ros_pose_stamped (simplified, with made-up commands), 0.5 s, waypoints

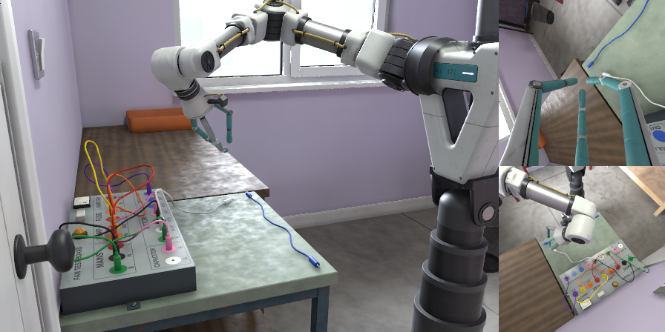R 454 -415 186, -51 -37 -77, 80 11 -59, 21, tips 0 -16 200, 15 8 199, -14 9 199. Base. Camera 767 720 474, -31 -91 -29, -95 32 -1
pose: {position: {x: 0.4540, y: -0.4149, z: 0.1863}, orientation: {x: -0.582, y: -0.740, z: 0.325, w: 0.092}}
gripper: {position: 0.0207}
thumb: {thumb_x: 0.0000, thumb_y: -0.0165, thumb_z: 0.1997}
index: {index_x: 0.0147, index_y: 0.0084, index_z: 0.1995}
middle: {middle_x: -0.0143, middle_y: 0.0089, middle_z: 0.1994}
base: {forward: 0.0000, left: 0.0000, turn_left: 0.000}

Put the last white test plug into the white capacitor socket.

pose: {position: {x: 0.4538, y: -0.4218, z: 0.0378}, orientation: {x: -0.429, y: -0.799, z: 0.371, w: 0.200}}
gripper: {position: 0.0202}
thumb: {thumb_x: 0.0000, thumb_y: -0.0167, thumb_z: 0.1997}
index: {index_x: 0.0149, index_y: 0.0082, index_z: 0.1993}
middle: {middle_x: -0.0148, middle_y: 0.0088, middle_z: 0.1993}
base: {forward: -0.0001, left: -0.0001, turn_left: 0.000}
